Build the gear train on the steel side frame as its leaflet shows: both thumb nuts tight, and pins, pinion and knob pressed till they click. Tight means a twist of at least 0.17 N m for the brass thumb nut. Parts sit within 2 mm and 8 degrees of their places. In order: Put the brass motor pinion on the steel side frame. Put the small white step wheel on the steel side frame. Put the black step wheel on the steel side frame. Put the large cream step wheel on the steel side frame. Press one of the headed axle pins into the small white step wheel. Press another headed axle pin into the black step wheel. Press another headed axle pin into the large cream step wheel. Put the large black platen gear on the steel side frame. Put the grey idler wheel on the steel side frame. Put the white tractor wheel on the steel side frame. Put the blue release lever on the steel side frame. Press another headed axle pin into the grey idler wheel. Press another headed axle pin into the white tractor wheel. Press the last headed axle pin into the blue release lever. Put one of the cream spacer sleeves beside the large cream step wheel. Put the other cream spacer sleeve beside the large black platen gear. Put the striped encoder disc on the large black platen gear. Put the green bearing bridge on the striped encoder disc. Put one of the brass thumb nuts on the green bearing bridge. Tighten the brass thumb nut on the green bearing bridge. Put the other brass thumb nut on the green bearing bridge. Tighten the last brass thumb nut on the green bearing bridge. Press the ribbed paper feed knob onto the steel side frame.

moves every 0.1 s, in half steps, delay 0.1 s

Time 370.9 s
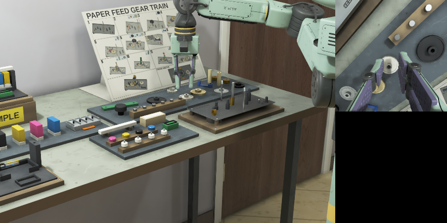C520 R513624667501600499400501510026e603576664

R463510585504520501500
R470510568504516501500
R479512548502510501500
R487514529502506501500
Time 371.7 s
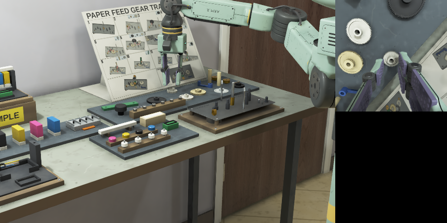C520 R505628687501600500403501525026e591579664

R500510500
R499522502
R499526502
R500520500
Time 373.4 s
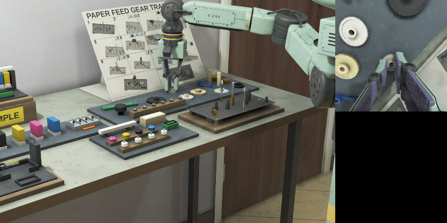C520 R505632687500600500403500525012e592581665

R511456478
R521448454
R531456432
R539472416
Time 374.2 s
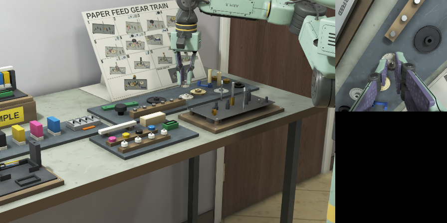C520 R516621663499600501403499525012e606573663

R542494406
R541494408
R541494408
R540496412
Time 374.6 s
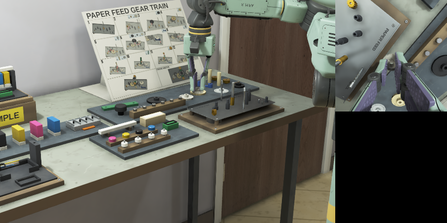C520 R525619643499600501403499525012e613570662

R534498423
R528504437
R518512455
R510518476
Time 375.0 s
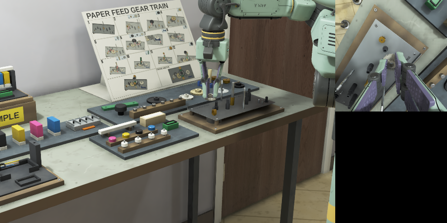C520 R533619627499600501403499525012e616568661

R505516489
R501508496
hold
hold
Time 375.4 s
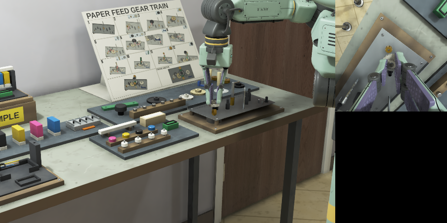C520 R534622623500600500403500525012e616569661

hold
R499504502
R501506503
R502508501
R500508500
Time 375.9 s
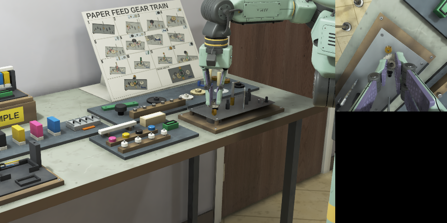C520 R534623624500600500403500525012e616569661

R500508500
R500508500
R500512500
R500514500
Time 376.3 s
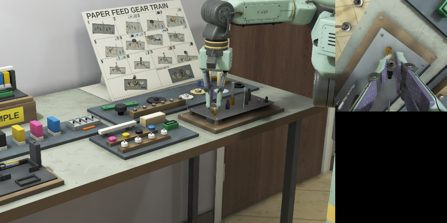C520 R534624624500600500403500525012e616570661

R500510500
R500506500
R500504500
hold
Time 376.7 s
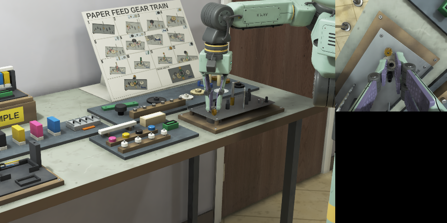C520 R534627624500600500403500525012e616571662

hold
R500502500501500498513
hold
hold
hold
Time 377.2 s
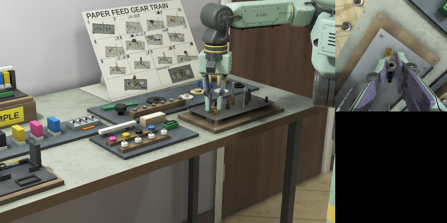C520 R534627624501600500403500525019e616571662

hold
hold
R500490500
R501472503
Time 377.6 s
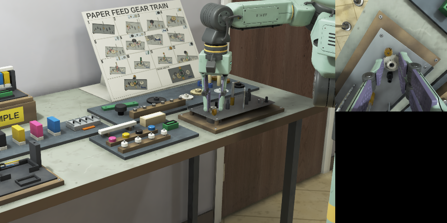C520 R534627624501600500403501525026e616571662

R505450516500502500500
R512432535500504500500
R520432557500506500503
R525448575500508500500
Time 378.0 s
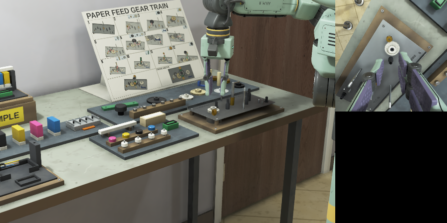C520 R536615629500600500404500527026e619567660

R529468589500510500500
R533482596500510500500
R534492594500510500500
R533498596503510499500e536510492
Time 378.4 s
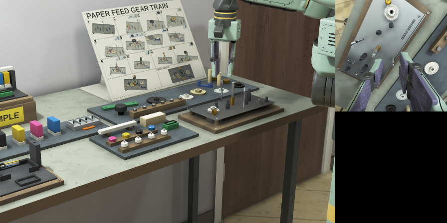C520 R543608648500600499406500533029e629569658

R533504596503510499500e530508492
R534506599501512498500e525506493
R532506598500512500500e524484484
R534504599502512501500e519480485
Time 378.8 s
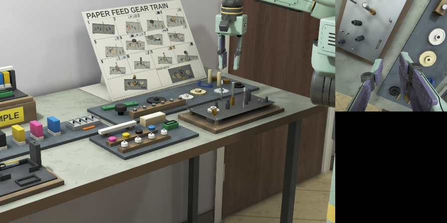C520 R550609669500600499409501541029e635571657

R533504596502510501500e510496495
R532506600503510499500
R531518595503510499500
R528538584502510501500
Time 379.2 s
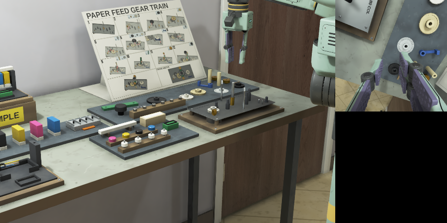C520 R557610690500600499412501548029e638570656

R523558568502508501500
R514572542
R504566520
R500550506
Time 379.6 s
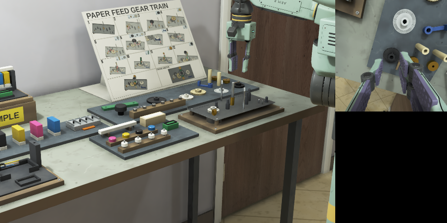C520 R561620702500600499415500552029e638576658

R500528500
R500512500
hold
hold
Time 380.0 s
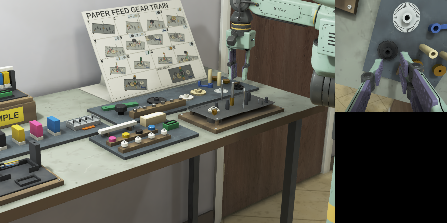C520 R561628703500600500415500552029e639580658

hold
hold
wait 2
R499496489
R497494476
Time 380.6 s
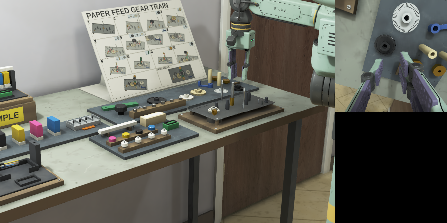C520 R561628703500600500415500552029e639580658

R495494469
R495496469500502500500
R498502479
R500506487
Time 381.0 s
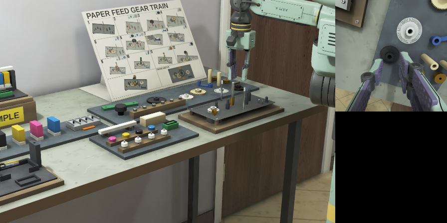C520 R560626697500600500415500553029e640579657

R500506494
hold
hold
R500512500
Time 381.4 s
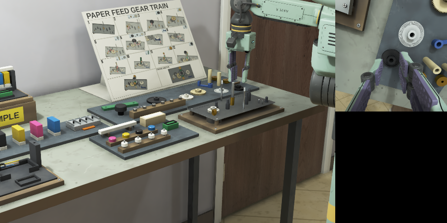C520 R560627696500600500415500553029e641579657

R500524500
R500526500
R500520500
R498512499
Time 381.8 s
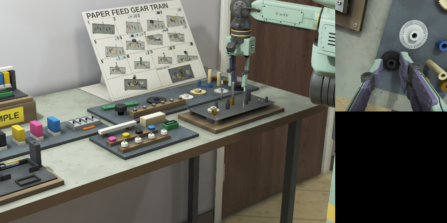C520 R560632696500600500415500553029e641581657

hold
R500500500
R500500500500500500471
hold
R500500500
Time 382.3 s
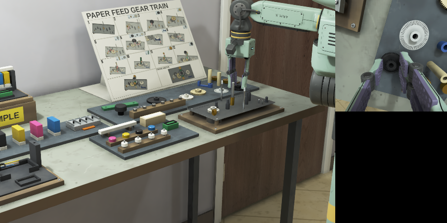C520 R560633696500600500415500553028e642582657

hold
hold
hold
R500496500
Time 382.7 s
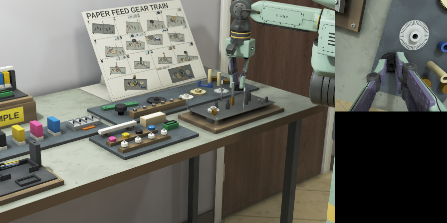C520 R560633696500600500415500553015e642582657

R501478498
R498456493
R491434474
R483424455
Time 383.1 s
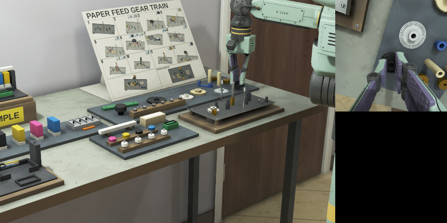C520 R560628695500600500415500553014e641579657

R475430432
R468444415
R464462405
R463476403
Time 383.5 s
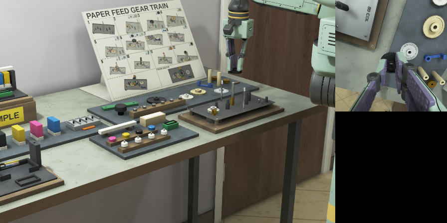C520 R555613681500600501415499553014e640571655

R462486398
R462490398
R464492401
R462494398
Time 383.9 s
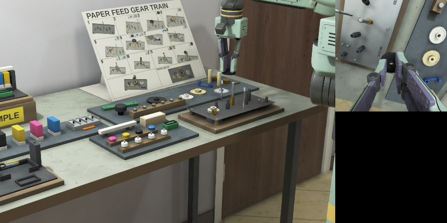C520 R547609660500600501415500553014e636565655

R460500398
R463510403498500499500e446504519
R470532420e451522524
R478554443
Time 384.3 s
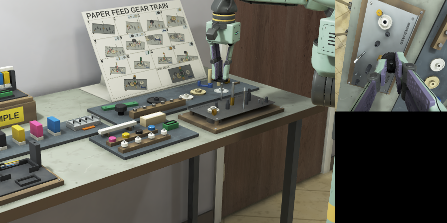C520 R540609640500600501415500553014e626562656

R489554469
R495538488
R501520498
hold
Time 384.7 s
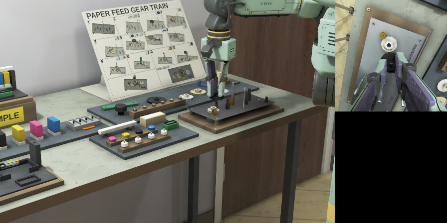C520 R536619630500600500415500553014e621565659

hold
R500500500
hold
R498504499
R498506499
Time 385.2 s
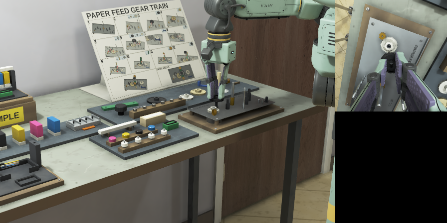C520 R536620630500600500415500553014e622566659

R500508500
R502508501
R499508502
R499510502
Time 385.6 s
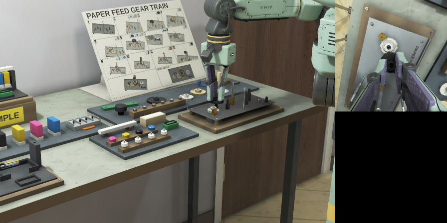C520 R536622630500600500415500553014e622567659

R500512500
R500512500
R500510500
R500508500
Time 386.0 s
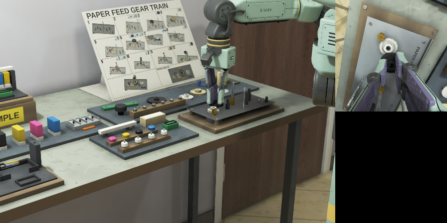C520 R536624630500600500415500553014e621568660

hold
hold
R500500500500500500513
hold
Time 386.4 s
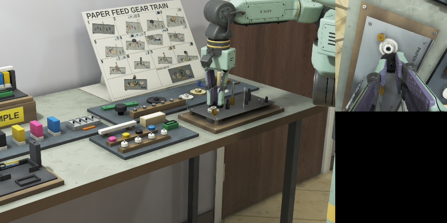C520 R536625630500600500415500553014e621568660

hold
hold
hold
hold
